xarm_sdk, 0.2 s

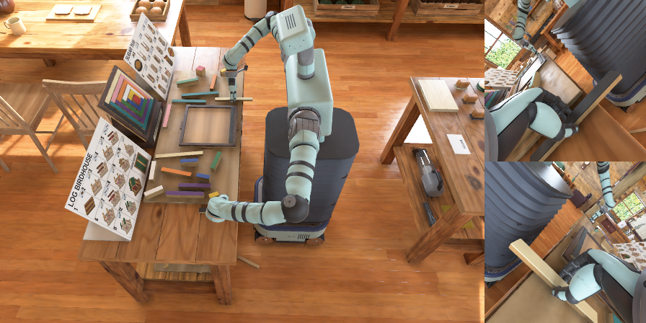R 352 -268 828, 0 1 -100, 0 100 1, 15, tips 12 23 105, 17 51 106, 3 52 105. L 358 387 814, 0 0 -100, -1 100 0, 15, tips 14 -25 105, 18 -53 106, 4 -53 105. Base. Camera 257 1056 2048, 2 -60 -80, -100 -3 -1
right.set_servo_cartesian([351.6, -268.1, 827.6, 179.6, -0.2, -179.8])
right.set_gripper_position(160)
right.move_thumb(12.3, 23.4, 104.5)
right.move_index(17.3, 50.6, 105.5)
right.move_middle(3.4, 51.8, 105.2)
left.set_servo_cartesian([357.8, 386.7, 814.4, 179.8, 0.0, -179.6])
left.set_gripper_position(158)
left.move_thumb(13.5, -25.4, 104.5)
left.move_index(18.3, -52.9, 105.5)
left.move_middle(4.1, -52.9, 105.3)
base.move(0.0, 0.0, 0.0)

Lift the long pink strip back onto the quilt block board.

right.set_servo_cartesian([351.6, -268.1, 827.0, 179.6, -0.2, -179.9])
right.set_gripper_position(176)
right.move_thumb(12.3, 22.7, 104.5)
right.move_index(17.5, 51.3, 105.4)
right.move_middle(3.4, 52.5, 105.0)
left.set_servo_cartesian([357.7, 386.7, 813.9, 179.8, 0.0, -179.6])
left.set_gripper_position(176)
left.move_thumb(13.6, -24.8, 104.4)
left.move_index(18.6, -53.8, 105.5)
left.move_middle(4.1, -54.9, 105.3)
